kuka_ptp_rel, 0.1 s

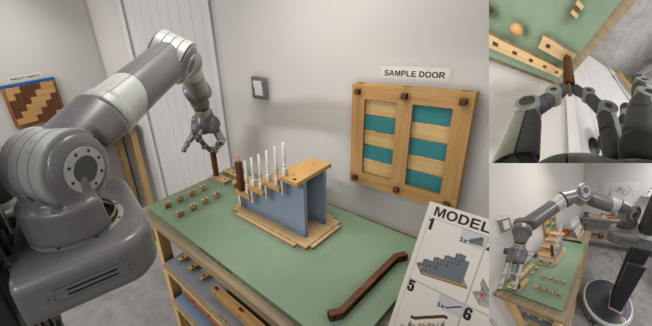R joints -36 69 31 57 -49 48 -77, 577 638 165, 19 30 -93, -68 73 10, 3, tips 0 -16 176, 30 112 167, 0 11 178, -30 112 167. Torso joints 881. Base. Camera 93 -557 647, 43 81 -41, 86 -50 -11

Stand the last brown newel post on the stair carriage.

PTP_REL {A1 -0.02, A2 -0.51, A3 0.10, A4 -0.09, A5 0.10, A6 0.67, A7 -0.35}
GRIP(0.0)
SET_index({index_x 0.0, index_y -2.4, index_z 1.8})
SET_ring({ring_x 0.0, ring_y -2.4, ring_z 1.8})
